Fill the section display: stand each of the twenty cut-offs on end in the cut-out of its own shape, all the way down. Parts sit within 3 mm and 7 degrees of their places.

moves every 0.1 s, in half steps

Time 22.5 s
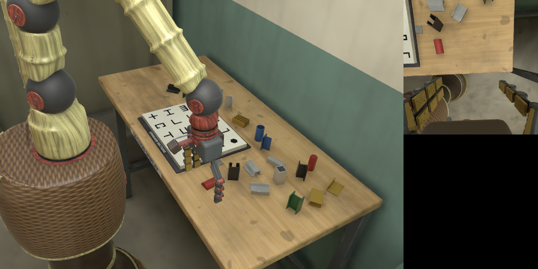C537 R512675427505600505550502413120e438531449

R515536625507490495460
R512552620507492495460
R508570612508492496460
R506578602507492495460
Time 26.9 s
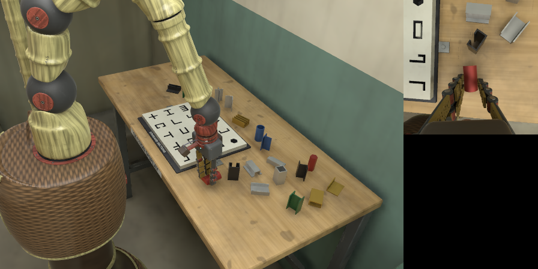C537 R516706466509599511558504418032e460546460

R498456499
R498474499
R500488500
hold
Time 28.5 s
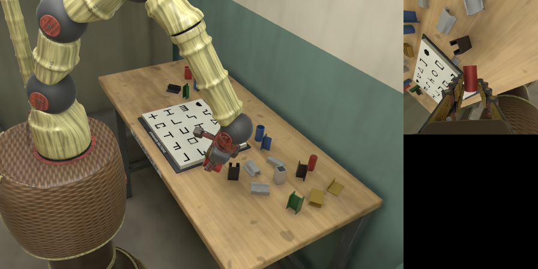C537 R517695468481583553465544417032e469549448

R499502507532550559500
R499504507533548562500
R497506507533542565500
R495508509536538567500
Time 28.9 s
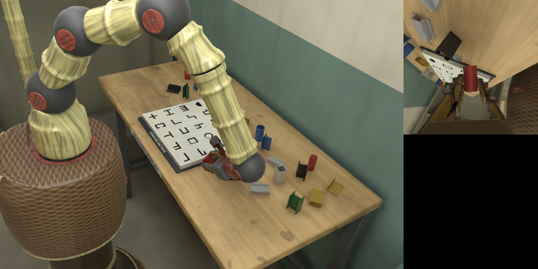C537 R518696469471561574429537441032e482565437

R495510509535532569500
R495514509535526569500
R495520509533520565500
R495526509529514554500
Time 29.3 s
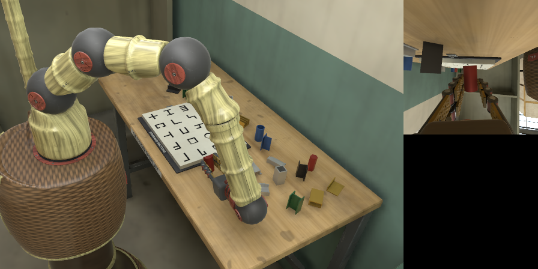C537 R517699471465522591407506463032e494587427

R497532507518508532500
R495536506507504513500
R495530503
R496522502
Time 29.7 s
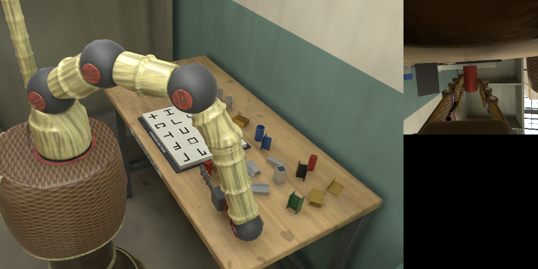C537 R517706471466513593406498466032e498601424

R500512500
R499510502
hold
hold
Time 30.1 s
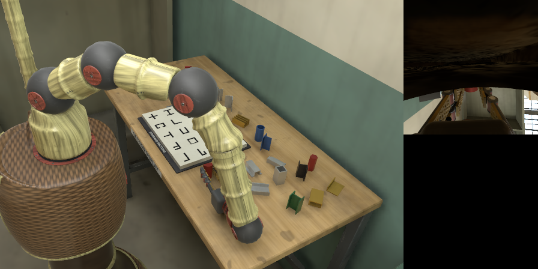C537 R517709471466514593406498466032e499603424

R497496500
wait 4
R496496502
hold
hold
hold
R499496502500500500517
hold
hold
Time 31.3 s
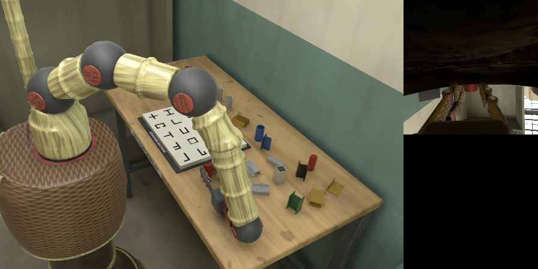C537 R517709472466514593406498466032e499603424

hold
hold
hold
hold
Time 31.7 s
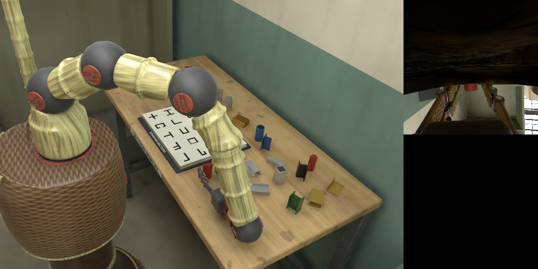C537 R517708472466514593406498466049e499603424

hold
R500494490
R508492468
R515480453492496491500
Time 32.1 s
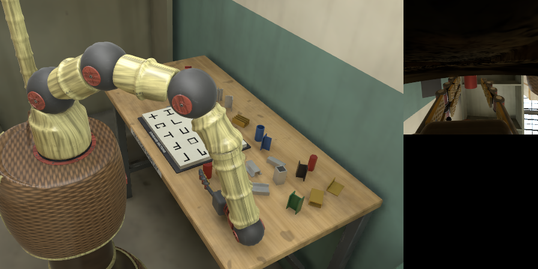C537 R518708468466514593406498466049e499603422

R516462451480486477500
R514442470467476461500
R504434495460468450500
R497436513457462445484
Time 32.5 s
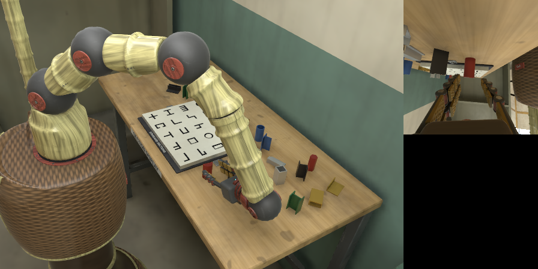C537 R521698463459543580415514449049e493584427

R492446519458458443500
R492458519460454445500
R492468519461452446500
R492478519463450447500
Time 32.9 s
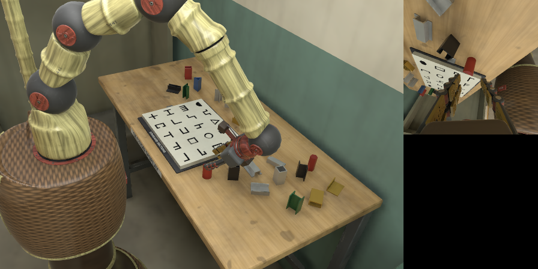C537 R520690467462578551443524421045e480558445

R489486520467446448500
R488490521470442451500
R488492521472440455500
R488496521475438457500
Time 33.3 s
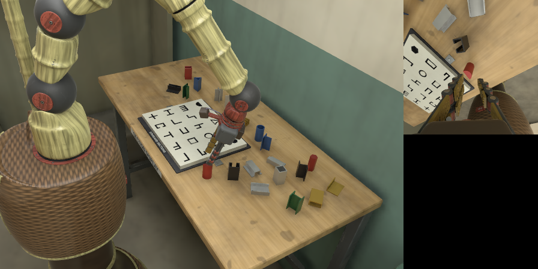C537 R518689471478595520486517402033e465544459

R489498520477434461500
R488500518480436464500
R489502517484444469500
R490510513489458478500
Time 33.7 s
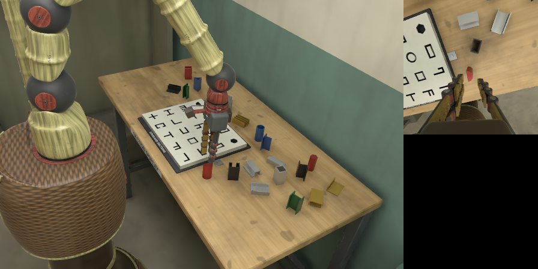C537 R516690475497600502530503405033e454538467

R495520506494474488500
R497522500
hold
R498500499500500500500
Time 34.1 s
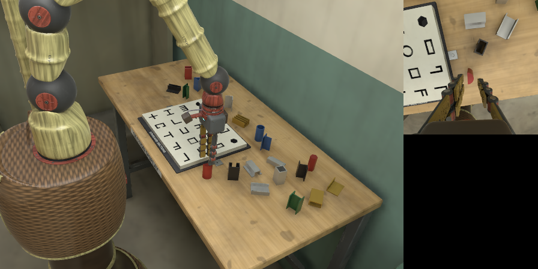C537 R516694475500600500537500407033e454539469

R498496499
hold
hold
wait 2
R500498497
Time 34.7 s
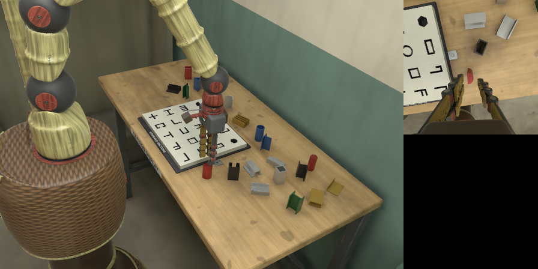C537 R516694475500600500538500407033e454539469

hold
hold
hold
R499514502
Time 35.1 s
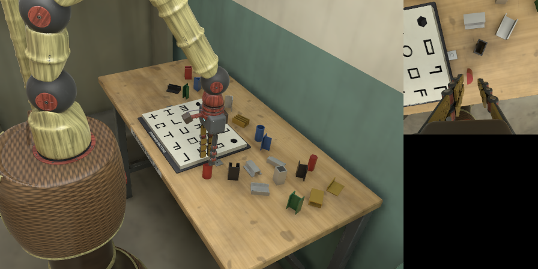C537 R516694475500600500538500407033e454539469

R499534504500502500500
R499548504
R499546502502500501475
R498534499
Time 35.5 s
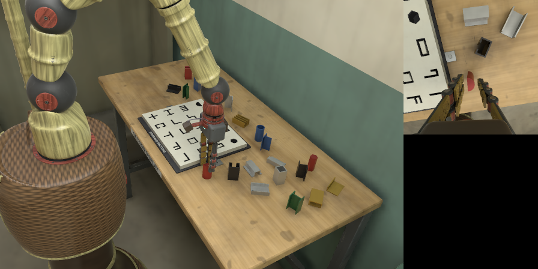C537 R516702476499600500537500407033e460544469

R497520498501500498500
R497508498
R496502499
hold
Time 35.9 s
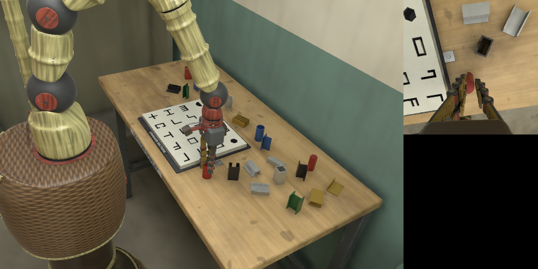C537 R516705475500600501537501407017e462545469

R499498502500500500480
hold
R498496499
R498488499
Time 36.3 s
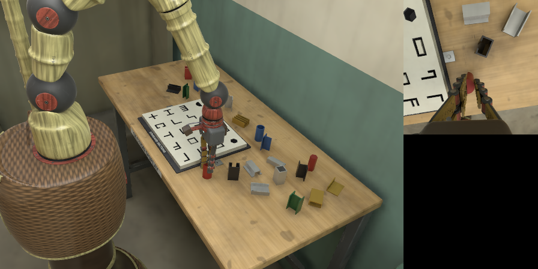C537 R516705475500600501537501407016e462545469

R498476499
R497460500
R497448500
R500446500
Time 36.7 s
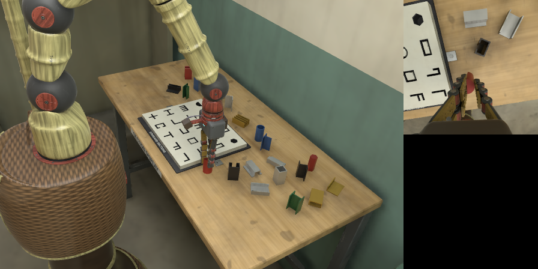C537 R516698476500600501537501407016e457542469

R498454499
R498474499
hold
hold
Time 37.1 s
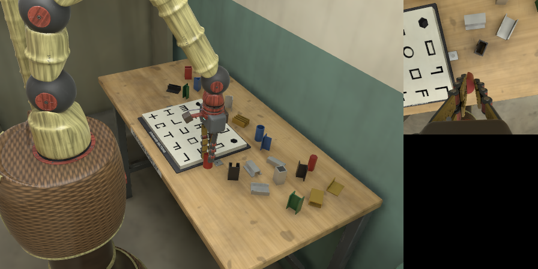C537 R516694475500600501537501407016e454539469

R499486517500506500500
R500476538500516500500
R501472575500528500500
R502476604500538500500
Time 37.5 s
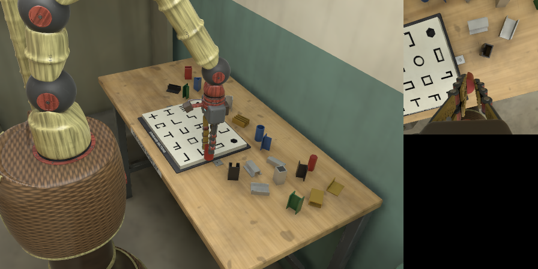C537 R517690485500600500524500403016e452538472

R501480624500546500500
R500482631501550498500
R496484633503550500500
R492486632503550500500
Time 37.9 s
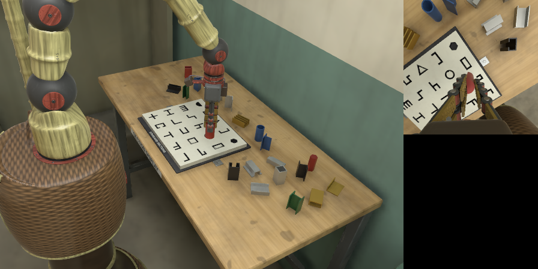C537 R517687508500600499495499400016e451538483

R490490631504550501500
R488494631504552501500
R485496631503552500500
R482498632503552500500
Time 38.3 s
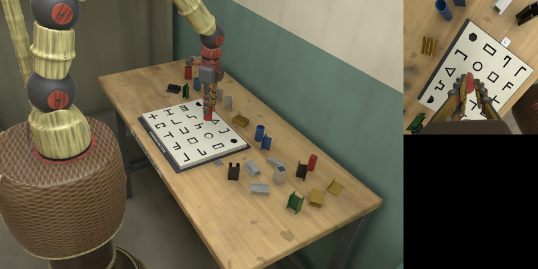C537 R514686538500600499457499410016e452541495

R480500630503552500500
R477502628503554500500
R477506628503554500500
R477508625503554500500
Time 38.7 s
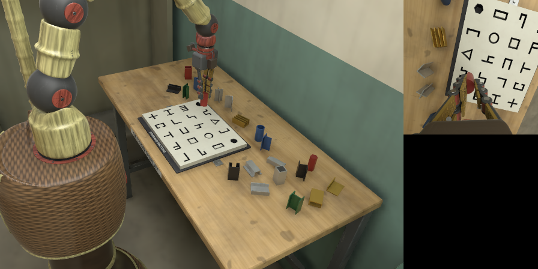C537 R510688564500600499427499431016e452546508

R478512611503548500500
R480518592503540500500
R488526554503526500500
R495530522
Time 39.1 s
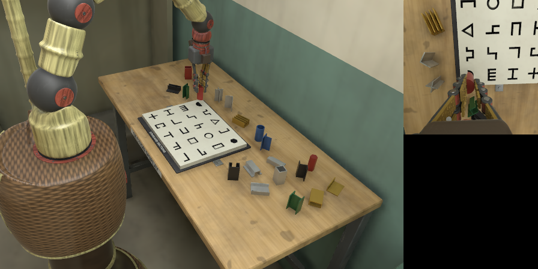C537 R506693581500600499413499451016e453553519

R500524500
R501514496503500500500
hold
hold
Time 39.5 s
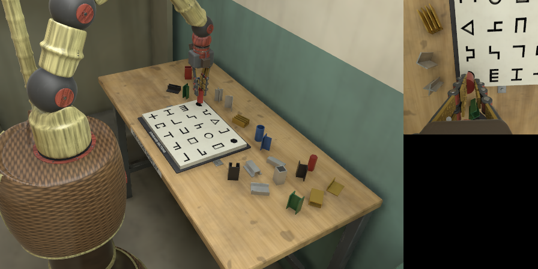C537 R506696581500600501413500451016e454555521

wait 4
R498496496
hold
hold
hold
R497502498
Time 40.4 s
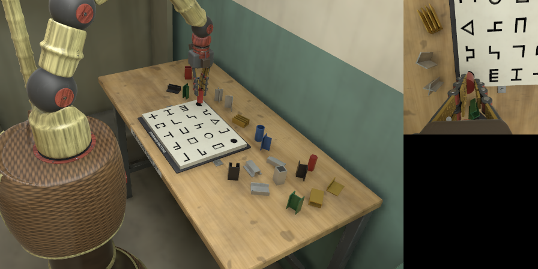C537 R506696581500600501413500451016e454555521

R494508501
R493510499
R496506499
R498506496
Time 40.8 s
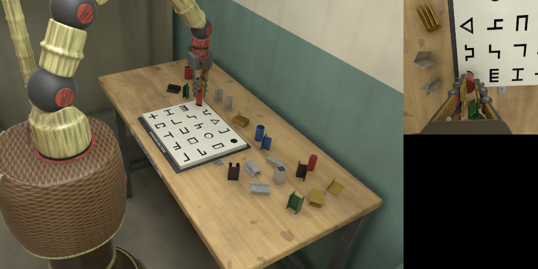C537 R506698581500600500413500451016e454556521

R500506497
R500510497
R500514497
R498520496
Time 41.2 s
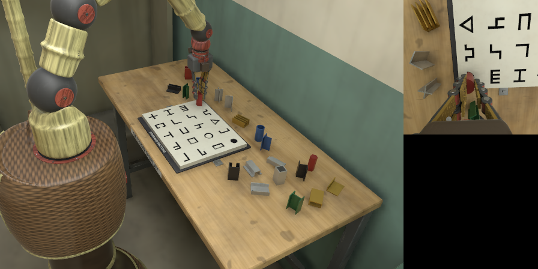C537 R506701581500600501413500451016e455558522

R500518497
R498510499
hold
hold
